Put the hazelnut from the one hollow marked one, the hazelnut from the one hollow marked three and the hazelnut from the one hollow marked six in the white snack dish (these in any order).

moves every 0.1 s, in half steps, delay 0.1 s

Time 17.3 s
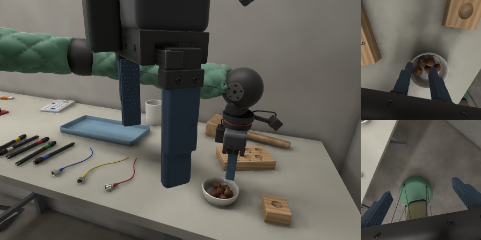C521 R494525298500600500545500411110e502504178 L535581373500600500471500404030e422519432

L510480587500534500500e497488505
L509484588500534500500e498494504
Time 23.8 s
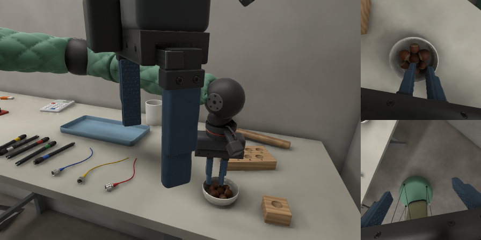C521 R494525298500600500545500411110e502504178 L525586370500600500400500504019e417520437

L475416501500500500540e493466510
L461414503500500500540e485464517
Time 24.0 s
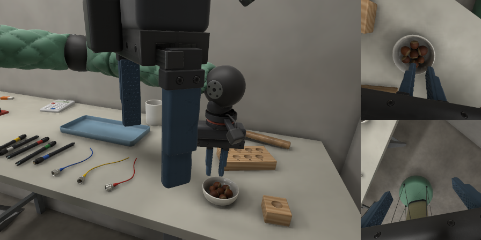C521 R494525298500600500545500411110e502504178 L524579370500600500400500504019e417516438

L456428503500500500540e482470518
L460448505500500500540
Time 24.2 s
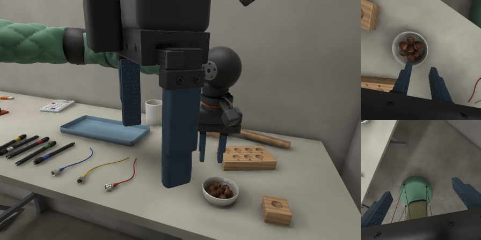C521 R494525298500600500545500411110e502504178 L520569370500600500400500504042e414511441

L470464503500500500540
L479476503500500500528
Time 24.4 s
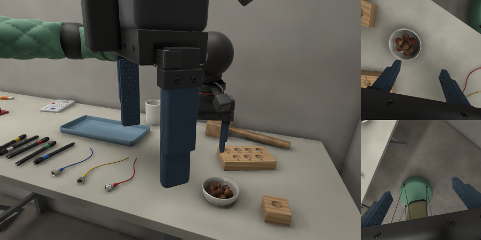C521 R494525298500600500545500411110e502504178 L515564370500600500400500504082e411508443

L487488500
hold
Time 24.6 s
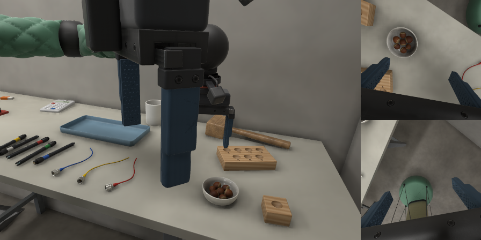C521 R494525298500600500545500411110e502504178 L513561370501600501400501504110e410507444

hold
hold
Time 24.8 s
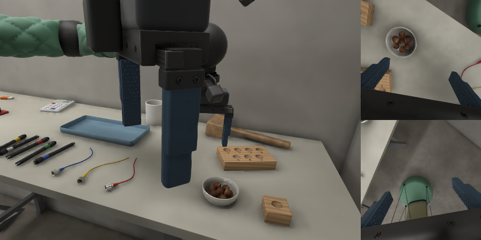C521 R494525298500600500545500411110e502504178 L513561370500600501400500504110e410507445

hold
hold
